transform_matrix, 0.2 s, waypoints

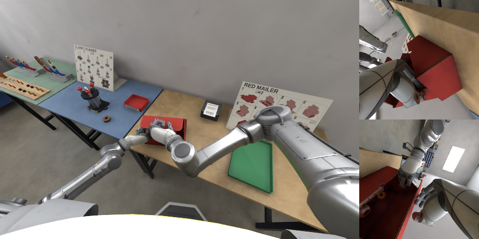R 481 118 210, 94 1 -34, 0 100 1, 19, tips 16 32 134, 25 68 135, 7 68 136, -11 43 71. L 540 234 106, 100 -5 -3, 5 100 0, 0, tips 16 -32 133, 26 -46 133, 7 -47 132, -11 -46 60. Base. Head 6 50. Camera 129 10 671, 64 7 -77, 11 -99 0
right matrix: -0.341 -0.003 0.940 0.481 0.007 1.000 0.005 0.118 -0.940 0.008 -0.341 0.210; gripper: 0.019; thumb: 0.016 0.032 0.134; index: 0.025 0.068 0.135; middle: 0.007 0.068 0.136; ring: -0.011 0.043 0.071
left matrix: -0.034 0.048 0.998 0.540 -0.002 0.999 -0.048 0.234 -0.999 -0.003 -0.034 0.106; gripper: 0.000; thumb: 0.016 -0.032 0.133; index: 0.026 -0.046 0.133; middle: 0.007 -0.047 0.132; ring: -0.011 -0.046 0.060
base: 0.000 0.000 0.000
head: 0.106 0.871

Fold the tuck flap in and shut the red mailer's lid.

right matrix: -0.343 0.000 0.939 0.492 0.000 1.000 0.001 0.117 -0.939 0.000 -0.343 0.184; gripper: 0.020; index: 0.026 0.069 0.135
left matrix: -0.035 0.048 0.998 0.541 -0.002 0.999 -0.048 0.234 -0.999 -0.004 -0.034 0.106; thumb: 0.021 -0.050 0.128; index: 0.021 -0.038 0.128; middle: 0.005 -0.037 0.126
